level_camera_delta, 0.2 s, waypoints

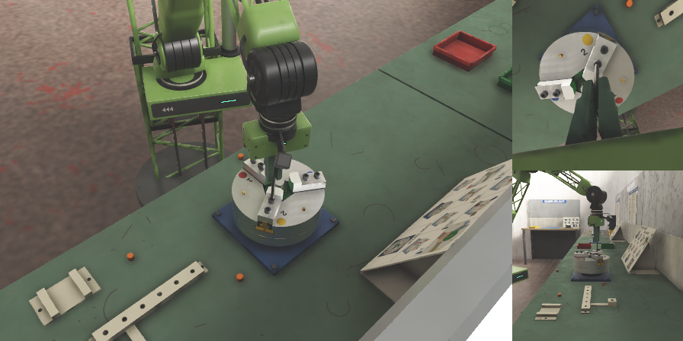R 49 639 597, 0 100 0, -94 0 -34, 5. Base. Camera 838, 2 72 70, 100 -2 0

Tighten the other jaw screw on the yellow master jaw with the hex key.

R499500500500460500495 B500500500
